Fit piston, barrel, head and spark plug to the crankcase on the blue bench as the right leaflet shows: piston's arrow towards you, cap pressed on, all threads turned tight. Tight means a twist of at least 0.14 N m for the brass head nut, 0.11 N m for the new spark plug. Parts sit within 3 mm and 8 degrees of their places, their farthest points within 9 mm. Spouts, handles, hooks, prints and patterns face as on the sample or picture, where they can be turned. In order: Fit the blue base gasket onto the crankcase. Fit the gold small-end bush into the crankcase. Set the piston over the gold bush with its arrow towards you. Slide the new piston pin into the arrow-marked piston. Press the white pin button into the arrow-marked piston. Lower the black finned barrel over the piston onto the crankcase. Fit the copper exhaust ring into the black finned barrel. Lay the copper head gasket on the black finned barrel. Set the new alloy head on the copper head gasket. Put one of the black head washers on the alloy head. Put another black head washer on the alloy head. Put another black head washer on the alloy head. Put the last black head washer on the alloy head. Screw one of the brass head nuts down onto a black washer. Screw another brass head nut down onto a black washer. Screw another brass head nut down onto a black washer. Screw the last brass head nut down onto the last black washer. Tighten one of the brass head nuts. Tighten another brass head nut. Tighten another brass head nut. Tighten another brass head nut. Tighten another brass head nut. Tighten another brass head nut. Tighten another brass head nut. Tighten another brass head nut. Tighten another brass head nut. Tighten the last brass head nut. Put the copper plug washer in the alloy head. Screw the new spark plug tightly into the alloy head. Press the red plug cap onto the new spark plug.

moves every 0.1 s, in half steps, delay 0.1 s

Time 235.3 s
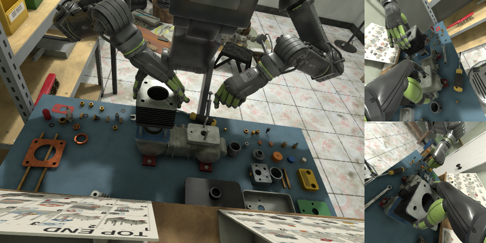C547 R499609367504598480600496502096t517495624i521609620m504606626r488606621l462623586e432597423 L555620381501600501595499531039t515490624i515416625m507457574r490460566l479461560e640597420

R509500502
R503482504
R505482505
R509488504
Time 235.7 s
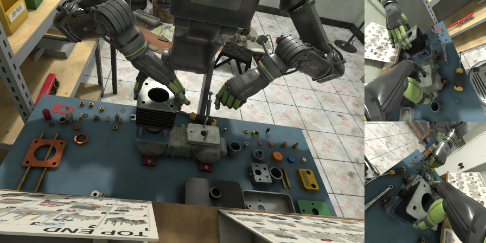C547 R499609367502598481600499502096t517495624i521608621m504606626r488606621l462623586e432597422 L556620380500600501595499531039t515490624i515416625m507457574r490460566l479461560e640598420

R509494506
R511500504
R511504504
R509508504
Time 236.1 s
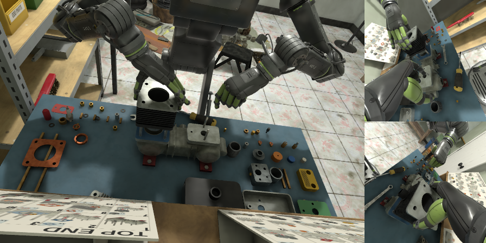C547 R499610367502598480600498502096t517494624i521609621m504606626r488606621l462623586e432597423 L555620381501600501595499531039t515490624i515416625m507457574r490460566l479461560e640597420

hold
hold
hold
hold
R507508503
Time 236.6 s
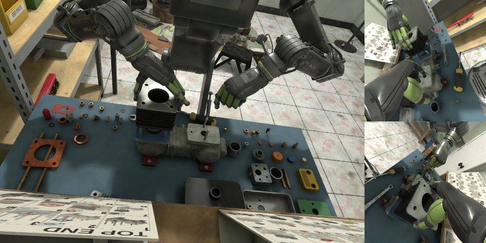C547 R499611367502598481600498502096t517494624i521609621m504606626r488606621l462623586e432597423 L555620380501600501595499531039t515490624i515416625m507457574r490460566l479461560e640598420

R503514504
R501518504
R499520504
R499516504
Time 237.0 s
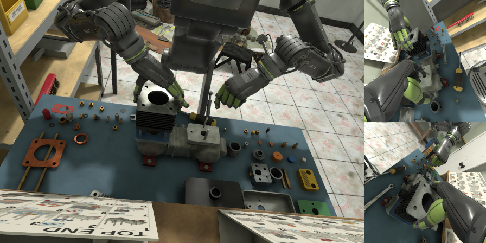C547 R499613367502598480600498502096t517495624i521609620m504607626r488607621l462623586e432598424 L556620380500600501595499531039t515490624i515416625m507457574r490460566l479461560e640598420

hold
hold
hold
R501508504
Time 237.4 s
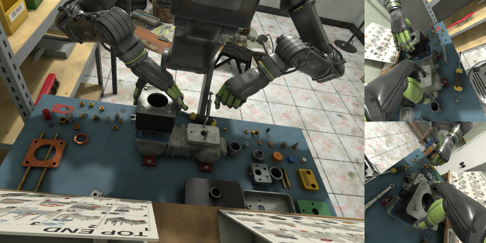C547 R499615367502598481600498502096t516495624i521609620m504607626r487607621l462623586e432599425 L556620380500600501595499531039t515490624i515416625m507457574r490460566l479461560e640598420

R501518504
R501522504
R501524504
R501522504e508516511
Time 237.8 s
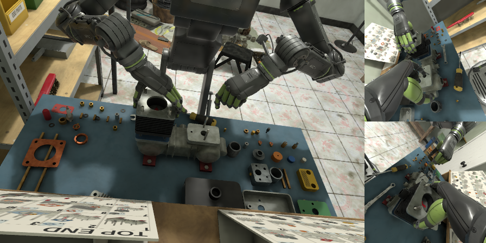C547 R499619367502598481600498501096t516495624i521609620m504607626r487607621l462623586e432600427 L555620380500600501595499531039t515490624i515416625m507457574r490460566l479461560e640598420

R501520504e508516509
R501518504e504508507
R501516504e501504506
hold
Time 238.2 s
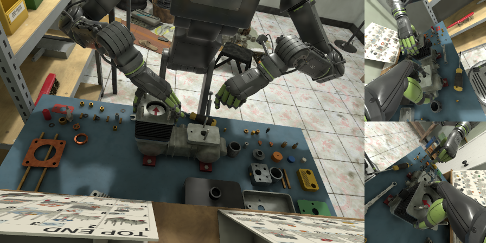C547 R499623367502598481600498501096t516495624i520609620m504607626r487607621l462623586e433602429 L555620380500600501595499531039t515490624i515416625m507457574r490460566l479461560e640597420

R501502504
hold
hold
R500510502t499529500i500483504m501486501r501492502
Rt501500500i500500501m500500501r500500501l500501500
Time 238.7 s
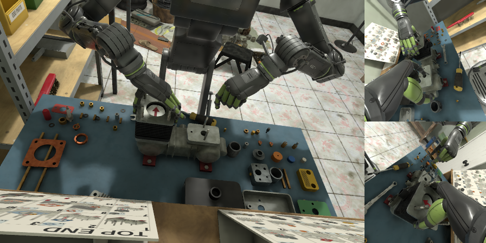C547 R499623367502598481600498501096t516494623i520609620m504606626r487607621l462623586e433602429 L555620380500600501595499531039t515490624i515416625m507457574r490460566l479461560e640598420

Rt500498500i500502499m500503499r500503499l499502498
R496504503t500498501i500505497m500505497r500505498l499502497
R496484503t501491499i501511492m500510493r500506496l502502498
R500458502t501487494i501514490r500507495l505501499
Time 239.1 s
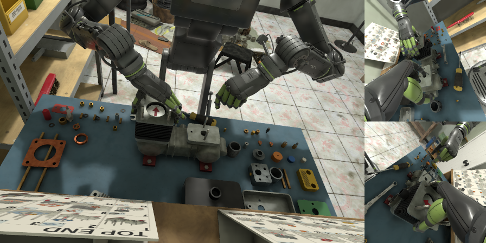C547 R499623367502598482600498501096t515486622i520616617m504612622r487611619l462625583e433602428 L555620380500600501595499531039t515490624i515416625m507457574r490460566l479461560e640598420

R500444502t500489494i501511493m500503498r500504498l506500500
R500442502t499497497i501501500m500498501l505499501
R500444502t499501500i500495505r500499500l504497504
R500450500t500503501i500492507r500499500l503495506
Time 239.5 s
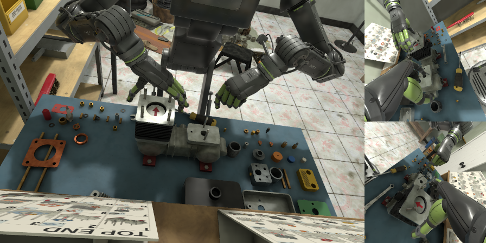C547 R499611367502598481600498502096t515478618i521623612m504614621r487615617l469624585e432598424 L555620381500600501595499531039t515490624i515416625m507457574r490460566l479461560e640598420

R500470500i500491507l503494507
R500488502i500493505l502493507
Rl501492507
hold
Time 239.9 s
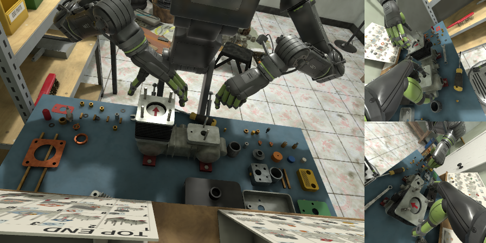C547 R499607367502598481600498502096t515480618i521614620m504614621r487615617l472615594e432597422 L555620380500600501595499531039t515490624i515416625m507457574r490460566l479461560e640598420

hold
Rl500499501
Rt501499500
R500500500t500499500
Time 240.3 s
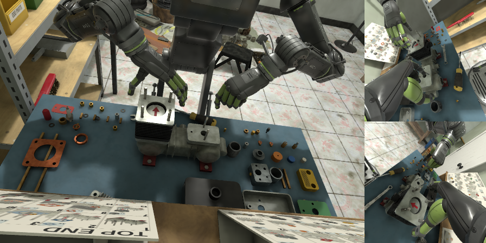C547 R499607367502598481600498502096t516480618i521614620m504614621r487615617l472612597e432597422 L555620380500600501595499531039t515490624i515416625m507457574r490460566l479461560e640598420

Rt499500500
hold
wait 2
Rt500502502i501498502m501499501r500491502l500498501
Rt500504503i502495503m501496502r500464501l501482508
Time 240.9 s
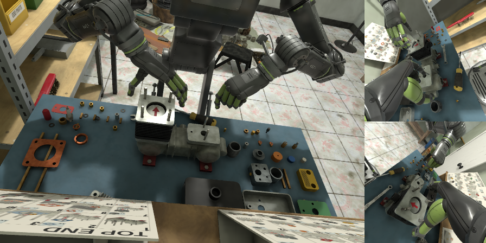C547 R499608367502598481600498502096t515480619i521614620m504614621r487614617l472612597e432597422 L555620380500600501595499531039t515490624i515416625m507457574r490460566l479461560e640598420

Rt500506504i502493504m502494504r501435478l505444503
Rt500506503i502494503m502494504r503440454l507432475
Rm501496502r506469456l507454455
Rr502493473l505485465
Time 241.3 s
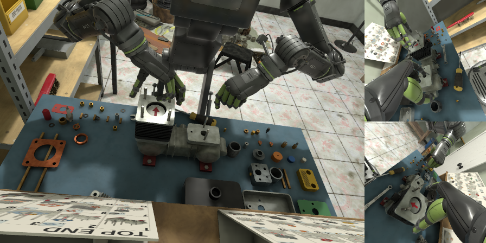C547 R499608367502598481600498502096t515487623i524606624m506607625r491541577l478539576e432597422 L555620380500600501595499531039t515490624i515416625m507457574r490460566l479461560e640598420

Rr500498493l501500484
Rr500500495l500501495
R484490503502502500500t500512501i500488501m500488500
R455476501504508499500l500500499
